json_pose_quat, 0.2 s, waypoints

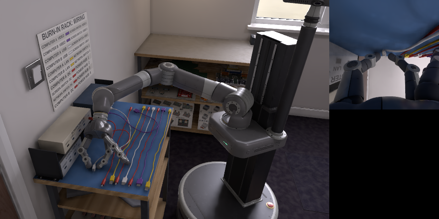R 751 42 22, 32 70 -64, -88 46 6, 19, tips 0 -22 175, 30 125 157, 0 21 178, -30 125 157. Base. Camera 811 856 756, -34 -78 -52, -92 38 3
{"arm": {"position": [0.751, 0.042, 0.022], "rotation": [0.347, -0.459, 0.781, 0.242], "gripper": 0.019, "thumb": [0.000, -0.022, 0.175], "index": [0.030, 0.125, 0.157], "middle": [0.000, 0.021, 0.178], "ring": [-0.030, 0.125, 0.157]}, "base": [0.000, 0.000, 0.000]}

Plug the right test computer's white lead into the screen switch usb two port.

{"arm": {"position": [0.751, 0.043, 0.015], "rotation": [0.341, -0.458, 0.784, 0.245], "gripper": 0.014, "thumb": [0.000, -0.018, 0.176], "middle": [0.000, 0.016, 0.178], "ring": [-0.030, 0.126, 0.157]}}
